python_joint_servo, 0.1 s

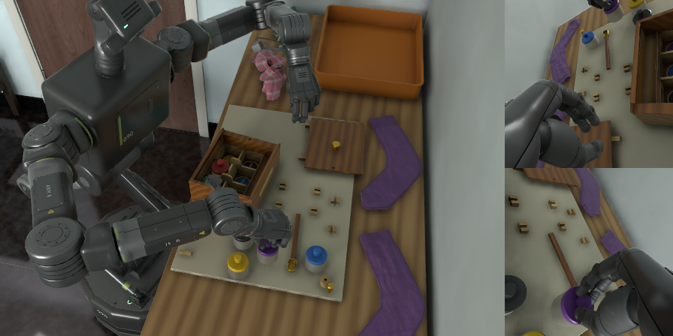R joints 113 41 -98 94 104 -52 -9, 561 -94 113, 1 0 -100, 50 86 0, 9, tips 15 33 124, 24 58 125, 6 57 125, -10 40 59, -21 40 54. L joints 86 76 -52 122 98 -75 2, 432 262 163, 0 0 -100, -71 70 0, 16, tips 15 -32 124, 24 -63 125, 6 -62 125, -10 -40 66, -21 -39 59. Torso joints 167. Camera 867 -646 1074, -35 56 -75, 85 53 0
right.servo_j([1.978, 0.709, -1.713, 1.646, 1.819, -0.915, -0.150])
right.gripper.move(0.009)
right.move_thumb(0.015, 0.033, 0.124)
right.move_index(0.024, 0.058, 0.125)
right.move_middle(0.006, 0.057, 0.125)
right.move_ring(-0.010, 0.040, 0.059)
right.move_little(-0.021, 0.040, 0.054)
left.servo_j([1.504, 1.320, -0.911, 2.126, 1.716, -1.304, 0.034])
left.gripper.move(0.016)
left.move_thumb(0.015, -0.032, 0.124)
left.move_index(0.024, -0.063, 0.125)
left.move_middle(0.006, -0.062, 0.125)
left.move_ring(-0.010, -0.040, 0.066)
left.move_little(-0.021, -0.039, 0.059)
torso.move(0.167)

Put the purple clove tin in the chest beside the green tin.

right.servo_j([2.072, 0.701, -1.712, 1.739, 1.805, -0.951, -0.002])
right.gripper.move(0.000)
right.move_thumb(0.016, 0.044, 0.121)
right.move_index(0.023, 0.052, 0.123)
right.move_middle(0.006, 0.052, 0.123)
right.move_ring(-0.010, 0.041, 0.057)
right.move_little(-0.021, 0.041, 0.052)
left.servo_j([1.495, 1.321, -0.916, 2.127, 1.711, -1.296, 0.031])
left.move_ring(-0.010, -0.040, 0.065)
torso.move(0.169)
